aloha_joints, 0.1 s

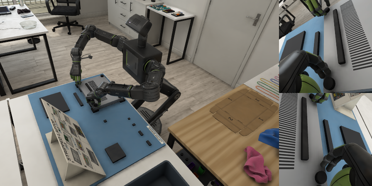R joints 107 61 -113 112 103 -44 -15, 450 -190 57, 0 -1 -100, 51 86 -1, 36, tips 15 21 124, 24 72 125, 6 72 125, -10 41 65, -22 40 59. L joints 108 47 -116 109 108 -39 -17, 448 105 56, 0 1 -100, -35 94 1, 35, tips 16 -22 124, 24 -72 125, 7 -72 125, -10 -40 66, -21 -40 59. Torso joints 257. Base. Camera 782 1019 954, -47 -61 -64, -83 56 7
[1.891, 0.817, -2.025, 1.911, 1.889, -0.674, -0.290, 0.37, 0.016, -0.022, 0.124, 0.024, -0.072, 0.125, 0.007, -0.072, 0.125, -0.010, -0.040, 0.066, -0.021, -0.040, 0.059, 1.863, 1.073, -1.972, 1.958, 1.797, -0.762, -0.260, 0.37, 0.015, 0.021, 0.124, 0.024, 0.072, 0.125, 0.006, 0.072, 0.125, -0.010, 0.041, 0.065, -0.022, 0.040, 0.059, 0.257, 0.000, 0.000, 0.000]

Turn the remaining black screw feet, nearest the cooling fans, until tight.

[1.980, 0.798, -2.135, 1.991, 1.666, -0.585, 0.109, 0.37, 0.016, -0.021, 0.124, 0.024, -0.072, 0.125, 0.007, -0.072, 0.125, -0.010, -0.040, 0.065, -0.021, -0.039, 0.060, 1.741, 1.059, -1.829, 1.873, 1.945, -0.875, -0.573, 0.37, 0.015, 0.021, 0.124, 0.024, 0.072, 0.125, 0.006, 0.072, 0.125, -0.010, 0.040, 0.066, -0.021, 0.039, 0.060, 0.257, 0.000, 0.000, 0.000]
